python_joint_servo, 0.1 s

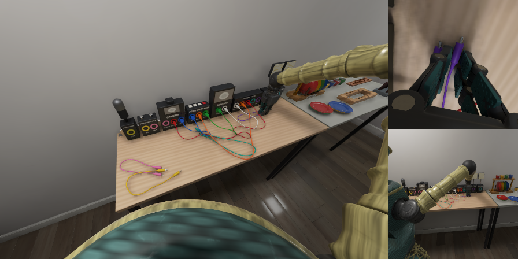R joints 123 32 23 78 -48 -56 82, 876 -415 859, 2 -4 -100, -91 -42 0, 16. Torso joints 564. Base. Head 5 46. Camera 131 6 1414, 70 6 -72, 8 -100 0
arm.servo_j([2.155, 0.559, 0.399, 1.366, -0.845, -0.985, 1.425])
arm.gripper.move(0.016)
torso.move(0.564)
base.move(0.000, 0.000, 0.000)
head.move(0.079, 0.798)

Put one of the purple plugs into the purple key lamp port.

arm.servo_j([2.154, 0.558, 0.398, 1.365, -0.843, -0.985, 1.433])
arm.gripper.move(0.000)
